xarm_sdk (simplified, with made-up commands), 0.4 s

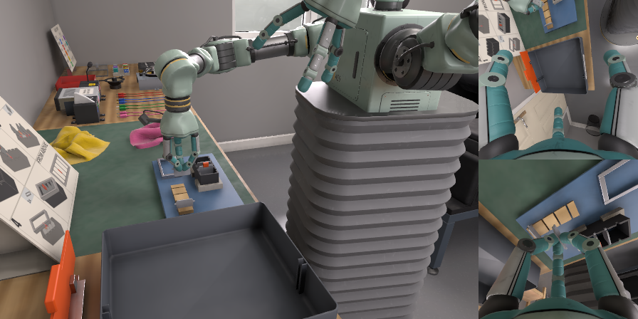R 526 36 110, 1 -1 -100, -76 -66 0, 0, tips 0 -7 146, 9 6 147, -6 3 146. L 307 249 394, 40 -16 -90, -85 -43 -30, 142, tips 0 82 147, 71 -41 147, -71 -41 147. Base. Camera 489 844 513, -12 -89 -44, -99 13 1
right.set_servo_cartesian([525.6, 35.8, 110.1, 180.0, -0.9, -49.1])
right.set_gripper_position(1)
right.move_thumb(0.0, -6.8, 146.2)
right.move_index(8.9, 5.7, 146.7)
right.move_middle(-6.1, 3.1, 145.8)
left.set_servo_cartesian([307.4, 249.3, 394.2, -161.4, -18.2, -68.9])
left.set_gripper_position(850)
left.move_thumb(0.0, 82.0, 146.6)
left.move_index(71.1, -41.1, 146.5)
left.move_middle(-71.1, -41.0, 146.5)
base.move(0.0, 0.0, 0.0)

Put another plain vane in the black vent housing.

right.set_servo_cartesian([499.2, -59.0, 114.5, 178.5, -3.0, -49.0])
right.set_gripper_position(0)
right.move_thumb(0.0, 3.5, 140.5)
right.move_index(-5.7, -3.3, 137.8)
right.move_middle(6.0, -3.5, 137.6)
left.set_servo_cartesian([307.4, 248.7, 394.3, -161.4, -18.1, -68.9])
base.move(0.0, 0.1, 0.0)
